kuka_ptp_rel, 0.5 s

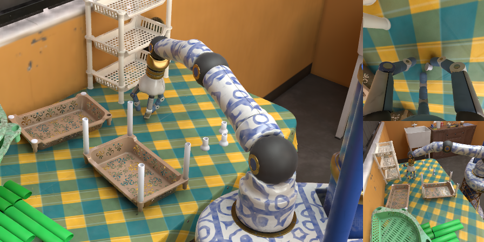R joints 73 74 5 37 3 61 137, 305 -637 19, 16 -9 -98, -85 49 -18, 34, tips 0 -26 147, 21 12 146, -22 12 146. Torso joints 464. Camera 444 1074 1119, -13 -82 -55, -99 11 6

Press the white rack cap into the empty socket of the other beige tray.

PTP_REL {A1 0.36, A2 0.12, A3 0.64, A4 -0.09, A5 0.10, A6 -0.17, A7 -2.32}
GRIP(34.6)
